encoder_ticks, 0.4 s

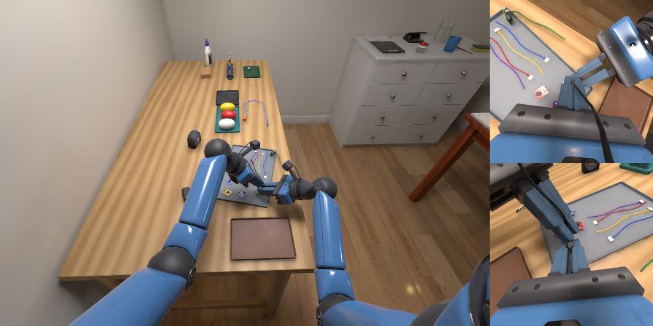R joints 15 11 97 52 -80 119, 607 -173 43, 54 67 -52, 78 -63 0, 11. L joints -25 40 68 30 -88 131, 618 -157 73, 7 -58 -81, -98 -19 5, 5. Torso joints 580. Camera 109 -15 707, 69 -13 -72, -18 -98 0
2213,2176,3149,2642,1138,3397,11,1764,2506,2821,2385,1051,3543,5,580

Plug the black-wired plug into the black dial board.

2235,2284,2995,2714,994,3240,0,1793,2447,2873,2491,1131,3494,13,580
